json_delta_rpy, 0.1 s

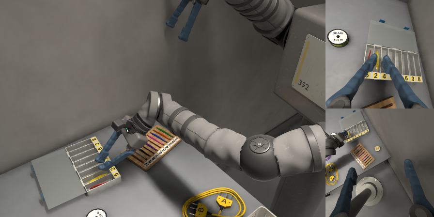R 291 -455 358, 50 -2 -87, -13 -99 -5, 124. L 645 -229 77, 72 -6 -69, 8 -98 17, 14. Camera 728 414 766, -32 -73 -61, -91 40 0

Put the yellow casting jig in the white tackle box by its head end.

{"left": {"position": {"x": -7.9, "y": 0.1, "z": 16.9}, "grip": 0.44}}
